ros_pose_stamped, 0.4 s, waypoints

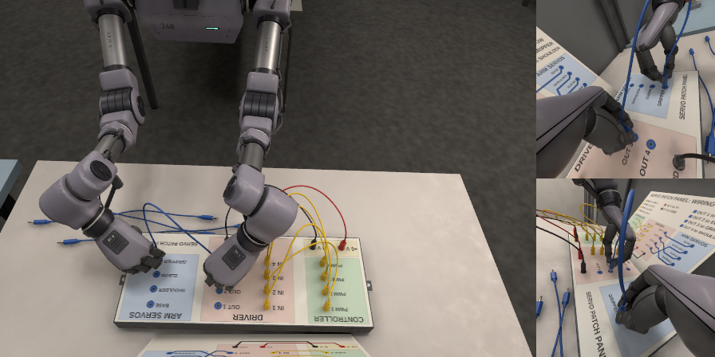R 662 -22 80, -21 26 -94, 69 72 5, 4, tips 15 35 124, 21 55 126, 5 53 125, -11 49 122, -29 50 110. L 695 123 80, -17 -12 -98, -71 70 4, 4, tips 15 -37 124, 21 -57 125, 5 -55 125, -11 -51 122, -29 -52 109. Base. Camera 1024 201 839, -61 2 -79, -1 100 4
right_pose: {position: {x: 0.6617, y: -0.0224, z: 0.0801}, orientation: {x: -0.364, y: -0.915, z: -0.085, w: 0.149}}
right_gripper: {position: 0.0040}
right_thumb: {thumb_x: 0.0147, thumb_y: 0.0352, thumb_z: 0.1242}
right_index: {index_x: 0.0211, index_y: 0.0551, index_z: 0.1256}
right_middle: {middle_x: 0.0050, middle_y: 0.0533, middle_z: 0.1249}
right_ring: {ring_x: -0.0109, ring_y: 0.0491, ring_z: 0.1218}
right_little: {little_x: -0.0287, little_y: 0.0499, little_z: 0.1096}
left_pose: {position: {x: 0.6948, y: 0.1234, z: 0.0801}, orientation: {x: 0.387, y: -0.916, z: 0.022, w: 0.102}}
left_gripper: {position: 0.0039}
left_thumb: {thumb_x: 0.0149, thumb_y: -0.0371, thumb_z: 0.1239}
left_index: {index_x: 0.0213, index_y: -0.0568, index_z: 0.1252}
left_middle: {middle_x: 0.0050, middle_y: -0.0552, middle_z: 0.1246}
left_ring: {ring_x: -0.0111, ring_y: -0.0505, ring_z: 0.1219}
left_little: {little_x: -0.0292, little_y: -0.0524, little_z: 0.1094}
base: {forward: 0.0000, left: 0.0000, turn_left: 0.000}

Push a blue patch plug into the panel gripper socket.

right_pose: {position: {x: 0.6601, y: -0.0255, z: 0.0720}, orientation: {x: -0.365, y: -0.915, z: -0.084, w: 0.150}}
right_gripper: {position: 0.0000}
right_thumb: {thumb_x: 0.0205, thumb_y: 0.0628, thumb_z: 0.1123}
right_index: {index_x: 0.0191, index_y: 0.0315, index_z: 0.1136}
right_middle: {middle_x: 0.0050, middle_y: 0.0499, middle_z: 0.1238}
right_ring: {ring_x: -0.0113, ring_y: 0.0490, ring_z: 0.1219}
right_little: {little_x: -0.0283, little_y: 0.0499, little_z: 0.1096}
left_pose: {position: {x: 0.6915, y: 0.1234, z: 0.0734}, orientation: {x: 0.387, y: -0.916, z: 0.021, w: 0.103}}
left_gripper: {position: 0.0000}
left_thumb: {thumb_x: 0.0209, thumb_y: -0.0645, thumb_z: 0.1118}
left_index: {index_x: 0.0193, index_y: -0.0345, index_z: 0.1143}
left_middle: {middle_x: 0.0050, middle_y: -0.0512, middle_z: 0.1227}
left_ring: {ring_x: -0.0111, ring_y: -0.0505, ring_z: 0.1220}
left_little: {little_x: -0.0293, little_y: -0.0529, little_z: 0.1094}
